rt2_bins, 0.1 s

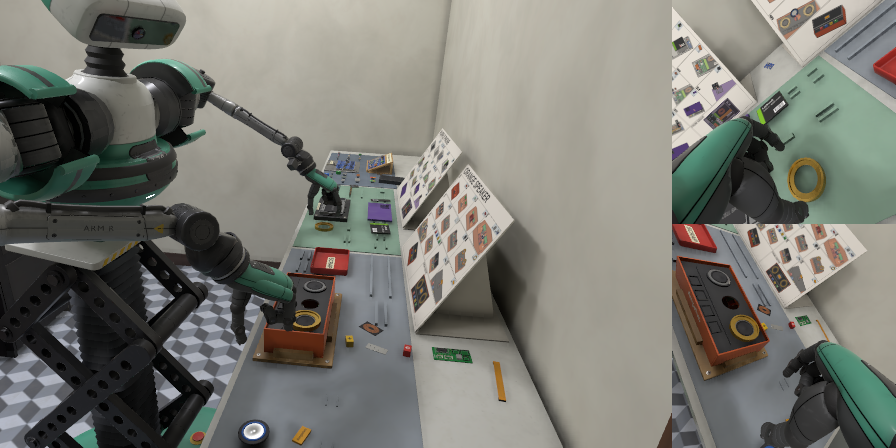R 405 -209 931, 0 0 -100, 77 64 0, 40, tips 15 8 125, 15 84 126, 6 43 74, -10 40 66, -21 39 60. L 346 528 857, 2 1 -100, -99 -10 -2, 45, tips 15 -6 125, 15 -88 125, 7 -44 74, -10 -41 66, -22 -39 59. Base. Camera 598 -772 1347, -15 92 -37, 98 18 5

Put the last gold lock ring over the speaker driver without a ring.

0 128 128 128 128 128 128 148 128 128 128 128 128 128 128 128 128 128 128 128 128 128 128 128 128 119 128 128 128 135 128 128 128 128 128 128 128 128 128 128 128 128 128 128 128 128 128 128
